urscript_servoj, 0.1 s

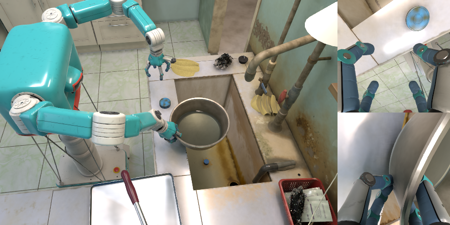R joints 100 49 -125 101 -128 30 -48, 557 -211 70, 51 13 -85, 76 -53 37, 1, tips 0 -7 120, 8 0 120, 0 7 120, -10 0 121. L joints 91 40 -84 86 -84 81 -11, 504 123 159, 2 0 -100, 26 -97 0, 80, tips 0 46 123, 46 0 123, 0 -47 123, -46 0 123. Torso joints 441. Camera 459 -843 1083, 6 60 -79, 99 -11 -1
servoj([1.7469, 0.8536, -2.1777, 1.7689, -2.2362, 0.5250, -0.8330]) # right
rq_move(253) # right
set_thumb([0.000, -0.007, 0.120]) # right
set_index([0.008, 0.000, 0.120]) # right
set_middle([0.000, 0.007, 0.120]) # right
set_ring([-0.010, 0.000, 0.121]) # right
servoj([1.5854, 0.6987, -1.4576, 1.5046, -1.4712, 1.4055, -0.1955]) # left
rq_move(94) # left
set_thumb([0.000, 0.046, 0.123]) # left
set_index([0.046, 0.000, 0.123]) # left
set_middle([0.000, -0.047, 0.123]) # left
set_ring([-0.046, 0.000, 0.123]) # left
set_torso([0.441])

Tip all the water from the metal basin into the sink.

servoj([1.7326, 0.8708, -2.1569, 1.7866, -2.2945, 0.5436, -0.7989]) # right
rq_move(255) # right
set_thumb([-0.002, 0.014, 0.104]) # right
set_index([-0.023, -0.003, 0.089]) # right
set_middle([-0.005, -0.017, 0.102]) # right
set_ring([0.027, -0.002, 0.073]) # right
servoj([1.5921, 0.7253, -1.4507, 1.5278, -1.4592, 1.4189, -0.1974]) # left
rq_move(93) # left
set_thumb([0.000, 0.047, 0.123]) # left
set_index([0.047, 0.000, 0.123]) # left
set_ring([-0.047, 0.000, 0.123]) # left
